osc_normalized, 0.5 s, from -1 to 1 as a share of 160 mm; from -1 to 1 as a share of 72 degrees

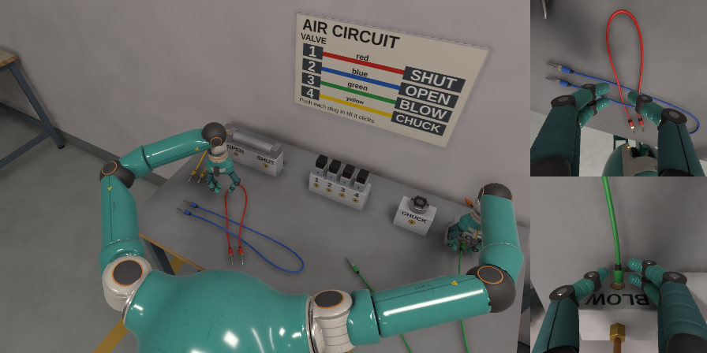R 450 -632 54, -1 -1 -100, 29 96 -1, 27, tips 0 -23 146, 12 21 147, -12 21 146. L 506 136 130, 0 0 -100, 0 -100 0, 25, tips 0 21 146, 12 -20 147, -12 -20 147. Base. Camera -239 -180 1015, 67 16 -72, 19 -98 -4

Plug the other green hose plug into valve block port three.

[-0.145, 0.235, 0.188, 0.004, -0.005, 0.092, 0.59, 0.000, 0.000, 0.000, 0.000, 0.000, 0.000, 0.000, 0.000, 0.000, 0.000, 0.000, 0.000, 0.000, 0.000, 0.000, 0.60, 0.000, 0.000, 0.000, 0.000, 0.000, 0.000, 0.000, 0.000, 0.000, 0.000, 0.000, 0.000]
